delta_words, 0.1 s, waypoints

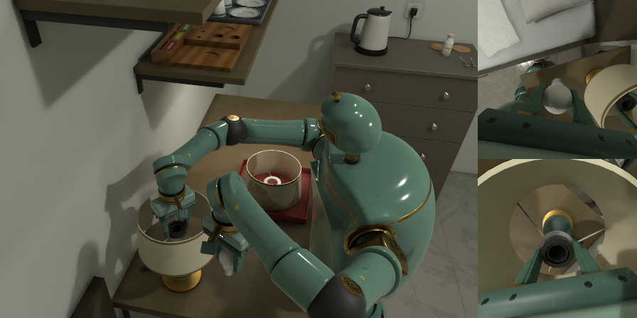R -163 856 767, 0 100 -1, -79 0 -62, 56. L -13 758 583, 0 100 0, -76 0 65, 43. Base. Camera 1083, 1 62 78, 100 -1 0

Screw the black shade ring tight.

R left 1 up 1 away 1 tipaway 1 cw 27 close 16 L away 1 close 7 B500500500
